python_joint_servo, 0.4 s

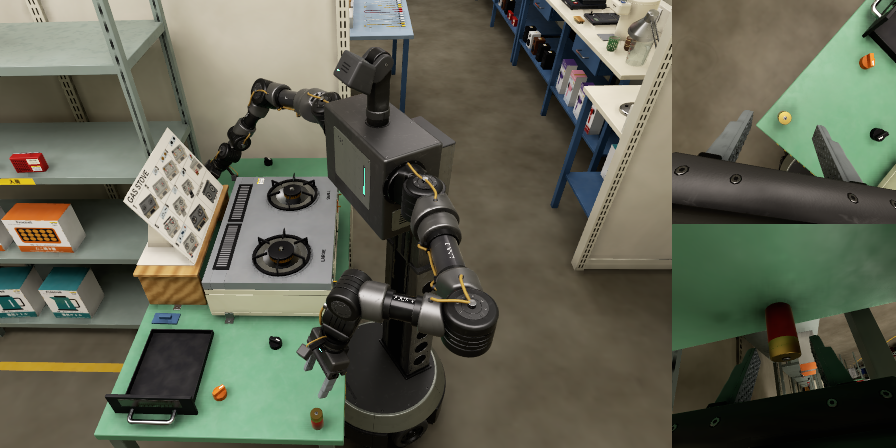R joints 63 77 -122 70 5 -11 120, 455 -769 906, 60 -33 -73, 48 88 0, 58. L joints 91 73 -92 127 -75 -18 142, 458 429 1100, 37 0 -93, 1 -100 1, 70. Torso joints 887. Base. Camera 663 1028 2120, -32 -69 -65, -89 44 -4
right.servo_j([1.097, 1.345, -2.136, 1.222, 0.095, -0.195, 2.095])
right.gripper.move(0.058)
left.servo_j([1.581, 1.282, -1.600, 2.221, -1.315, -0.315, 2.479])
left.gripper.move(0.070)
torso.move(0.887)
base.move(0.000, 0.000, 0.000)

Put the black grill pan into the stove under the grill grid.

right.servo_j([1.100, 1.347, -2.134, 1.226, 0.092, -0.197, 2.093])
right.gripper.move(0.018)
